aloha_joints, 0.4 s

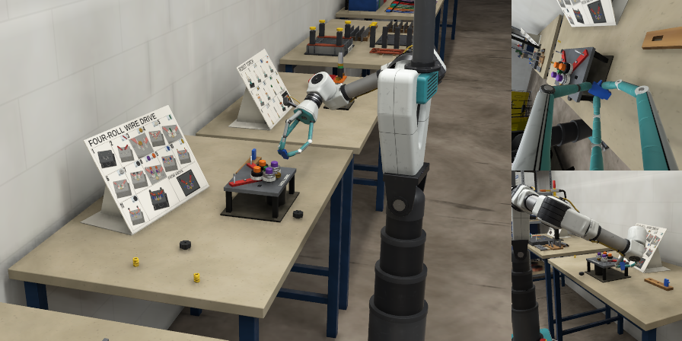R joints 54 81 -79 84 -33 63 -105, 494 -331 113, 15 79 -60, -12 -59 -80, 24, tips 0 -18 199, 16 9 199, -16 10 199. Torso joints 367. Base. Camera -435 1847 927, 40 -85 -35, -90 -43 -1
[0.944, 1.407, -1.384, 1.466, -0.582, 1.100, -1.829, 0.14, 0.000, -0.018, 0.199, 0.016, 0.009, 0.199, -0.016, 0.010, 0.199, 0.367, 0.000, 0.000, 0.000]

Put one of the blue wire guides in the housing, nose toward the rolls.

[0.887, 1.331, -1.448, 1.403, -0.311, 1.275, -2.099, 0.05, 0.000, -0.009, 0.196, 0.003, 0.003, 0.195, -0.003, 0.003, 0.195, 0.367, 0.000, 0.000, 0.000]
